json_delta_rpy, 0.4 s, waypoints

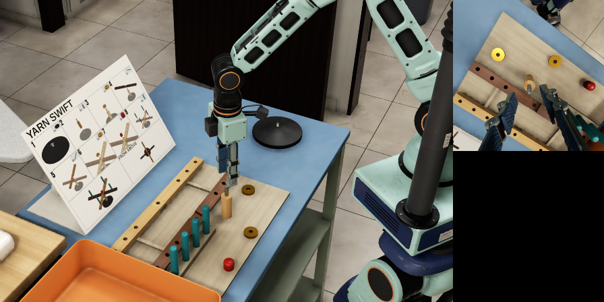R 306 380 154, 0 0 -100, -100 8 0, 44. Base. Camera -788 954 1191, 70 -36 -62, -46 -89 1

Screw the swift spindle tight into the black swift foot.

{"arm": {"position": {"x": 0.0, "y": 3.6, "z": -91.3}}, "base": {"forward": -0.2, "left": 0.1, "turn_left": 0.0}}
